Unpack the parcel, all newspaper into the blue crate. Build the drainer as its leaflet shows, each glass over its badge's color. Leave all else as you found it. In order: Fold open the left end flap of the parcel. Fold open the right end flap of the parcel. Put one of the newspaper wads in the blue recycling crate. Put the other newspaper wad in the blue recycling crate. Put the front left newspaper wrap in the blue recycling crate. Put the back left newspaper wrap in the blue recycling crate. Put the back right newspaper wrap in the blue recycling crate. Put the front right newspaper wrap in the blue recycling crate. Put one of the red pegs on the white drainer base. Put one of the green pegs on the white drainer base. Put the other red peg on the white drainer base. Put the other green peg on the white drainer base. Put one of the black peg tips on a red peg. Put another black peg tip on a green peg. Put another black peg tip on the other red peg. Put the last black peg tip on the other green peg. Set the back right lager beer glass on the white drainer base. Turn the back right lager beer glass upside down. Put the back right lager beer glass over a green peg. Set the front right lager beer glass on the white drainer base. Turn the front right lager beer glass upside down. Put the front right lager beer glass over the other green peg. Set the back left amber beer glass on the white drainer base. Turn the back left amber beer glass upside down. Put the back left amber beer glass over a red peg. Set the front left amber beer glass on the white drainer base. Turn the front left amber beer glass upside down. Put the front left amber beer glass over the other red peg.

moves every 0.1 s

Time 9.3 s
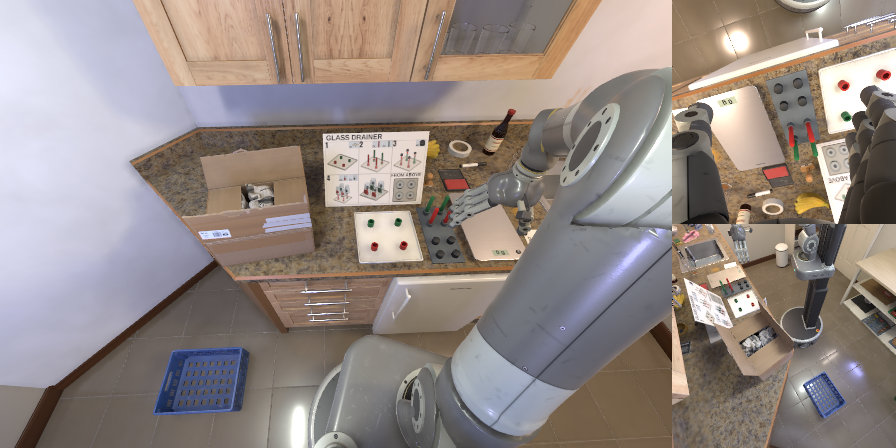C553 R605640358500600500404500528152t500408676i530590678m500590678r470590678e556527284

hold
R493486504
R482465511
R473454516500499500500
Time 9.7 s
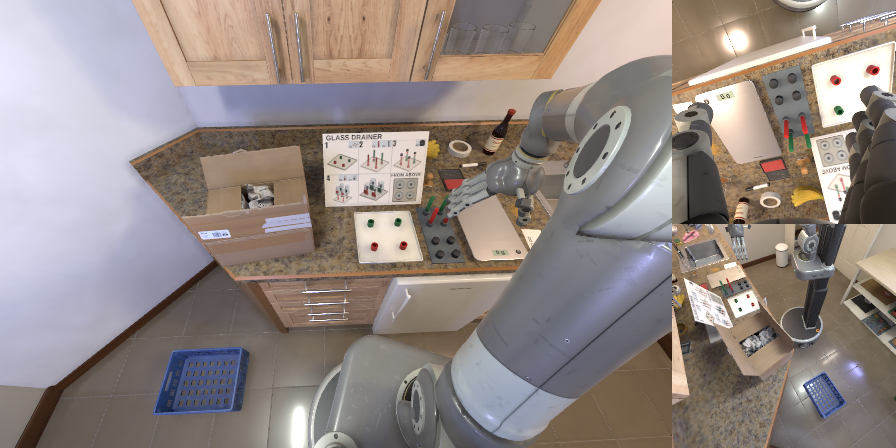C553 R600630362500600500404500528152t500408676i530590678m500590678r470590678e554526282

R469455517
R466463521499499500500
R462472524499498500500
R456481527500498500500
